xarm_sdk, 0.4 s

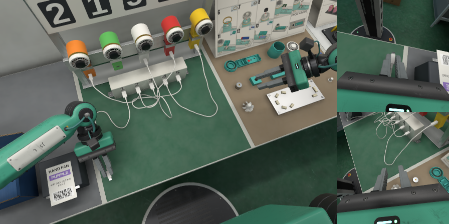R 470 -329 180, 26 72 -65, 94 -35 -1, 27. L 384 225 62, -76 -2 -65, -4 100 1, 11. Base. Camera 253 84 766, 34 -15 -93, -34 -94 3
right.set_servo_cartesian([470.3, -328.9, 179.9, -179.1, -49.7, 68.9])
right.set_gripper_position(207)
left.set_servo_cartesian([384.3, 225.3, 61.7, 179.5, -49.1, -177.6])
left.set_gripper_position(83)
base.move(0.0, 0.0, 0.0)

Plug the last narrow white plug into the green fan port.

right.set_servo_cartesian([470.4, -328.9, 179.9, -179.2, -49.7, 69.0])
left.set_servo_cartesian([387.9, 223.5, 80.9, 179.5, -47.3, -167.5])
left.set_gripper_position(0)
